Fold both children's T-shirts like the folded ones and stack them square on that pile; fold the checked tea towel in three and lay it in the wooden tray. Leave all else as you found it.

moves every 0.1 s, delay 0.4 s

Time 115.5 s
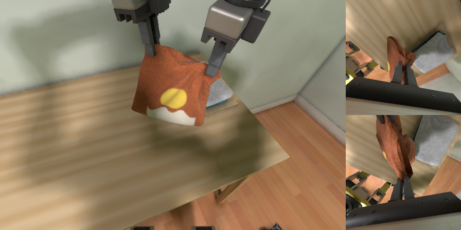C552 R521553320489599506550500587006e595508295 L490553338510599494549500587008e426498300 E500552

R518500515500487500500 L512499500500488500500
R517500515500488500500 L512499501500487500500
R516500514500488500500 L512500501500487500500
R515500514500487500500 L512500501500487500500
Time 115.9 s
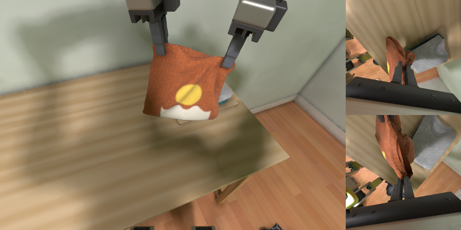C552 R530553327489599504532500595006e600511293 L496553338512599496532500595008e429497300 E500552

R515500515500487500500 L512500501500487500500
R514500516500487500500 L512500501500487500500
R512501516500487500500 L513501501500487500500
R511501516501487499500 L513501501500487500500
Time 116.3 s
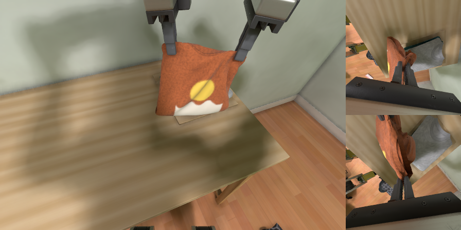C552 R537553333488599502514500599006e602513292 L501553339512599498513500599008e434496300 E500552

R511501516501487499500 L513501500500488500500
R510501517500487500500 L512501500500487500500
R509501517500487500500 L512501500500487500500e513494497
R508501517500487500500 L513501500500487500500
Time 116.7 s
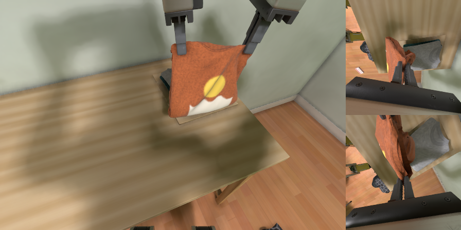C552 R543553340488599499495501600006e601514293 L506553339512599501494500600008e439495301 E500552

R508501516500488500500 L513501500500488500500
R506501514500489500500 L511502499500490500500e514491494
R504501510501492500500 L507501500500492500500e515483489
R502501505501496500500 Le510487491
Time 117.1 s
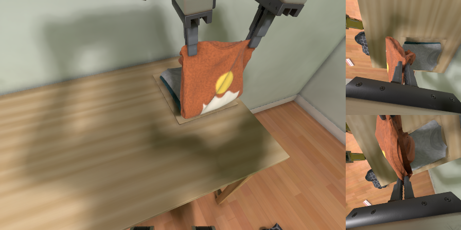C552 R548553347488599497476500597006e599515295 L512554339511599503476500597008e444493300 E500552

L501499500500498499500
hold
hold
hold
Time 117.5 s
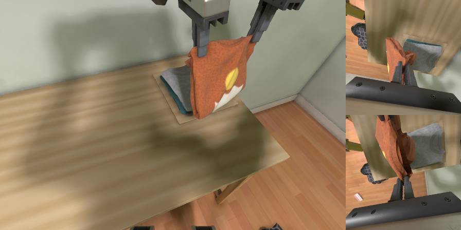C552 R550554353489599495462500592006e595515297 L516554339511599504462500592008e451489298 E500552

hold
hold
hold
hold
hold
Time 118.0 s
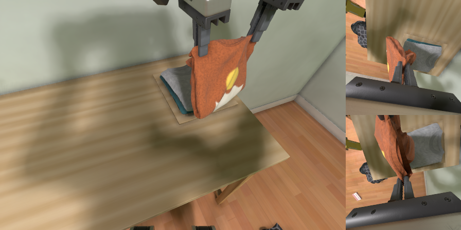C552 R550554354489599496461500592006e595515297 L517554339511599505460500592008e451488297 E500552

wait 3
R499500499 L499500500
R494500496 L493500498500501501500
R487500491500502500500 L485500495500503501500
R478500486500504500500e499496500 L476500491500504500500
R473501482500505500500 L470501489500505500500
R471501481500505500500 L468501489500505500500
R472502481499505500500 L469502489500505500500
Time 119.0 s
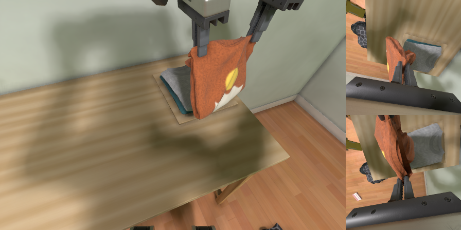C552 R549554353489599496461500592006e595515297 L515554339511599504461500592008e450487297 E500552

R472503482499505500500 L470503488500506500500
R471503481500505500500 L470503488500506500500
R471503481500505500500 L470503487500505500500
R472503482500505500500 L470503487500505501500
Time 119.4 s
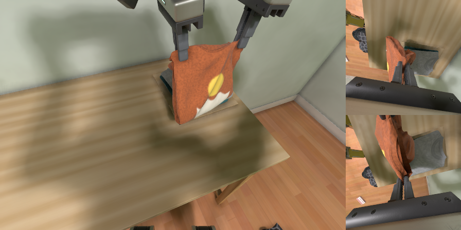C552 R539554346489599497468500595006e594514297 L504554335511599504468500595008e438484295 E500552

R471504481500504500500 L469505485500504501500
R469506479500503501500 L468506483500503500500
R467508477500503501500 L466507482500503500500
R466509476500503500500 L466509481499503501500
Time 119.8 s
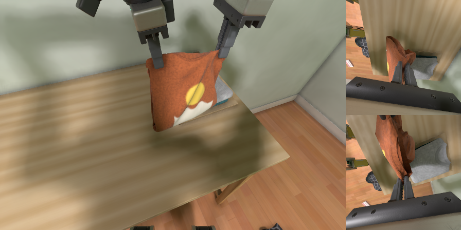C552 R527555338489599497475500597006e591514299 L491556329512599503476500597008e425483291 E500552

R467510476499502500500 L467510481499503501500
R468512477499502500500e479498507 L467511481500503500500
R470513480500503500500 L469512483500503500500
R472514483500503500500 L472514485500503500500
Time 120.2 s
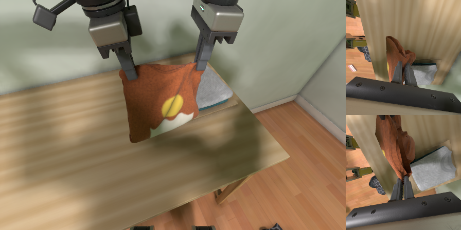C552 R515557330488599498480500598006e586514302 L479558323512599503480499598008e411484284 E500552

R476515487500503500500 L476515490500503501500
R480516492500503500500 L479516494500503501500
R486517498 L484517500e486519498
R491519504500501501500 L489520505500502500500e489524504
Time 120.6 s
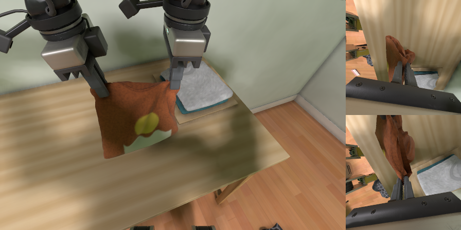C552 R500563319489599498485500599006e576513305 L463563314512599502485499599008e398488276 E500552

R495524511 L494524512e495522510
R497527515500501500500 L497527516e501517514
R499525516 L500524515e503515514
R501520513 L501519513e503515512
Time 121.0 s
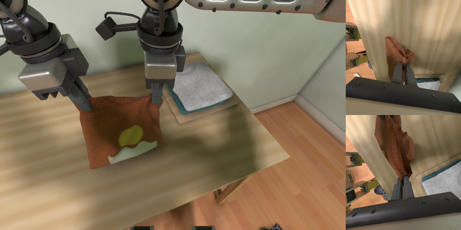C552 R491570315489599498488500599006e569516307 L454570311512599502489499599008e390495272 E500552

R502511508 L501511508e502510507
hold
hold
hold
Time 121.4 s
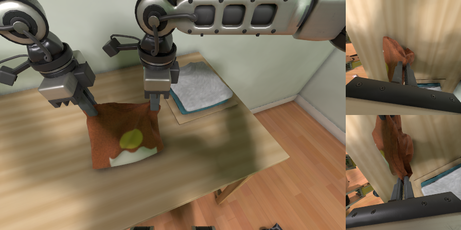C552 R489581321488599498490501599006e566522308 L452581317512599501490500600008e390503277 E500552

hold
R500500500
hold
R499503504 L499503503
